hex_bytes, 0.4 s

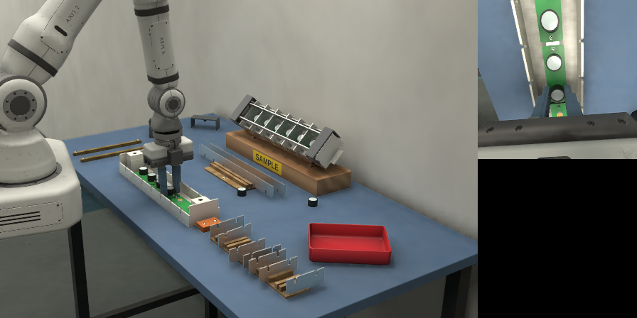R -165 646 1477, 0 100 1, 84 -1 54, 22. Base. Camera 670, 0 36 93, 100 0 0

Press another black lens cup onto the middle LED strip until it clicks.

8007FF80D800800800B51800800800
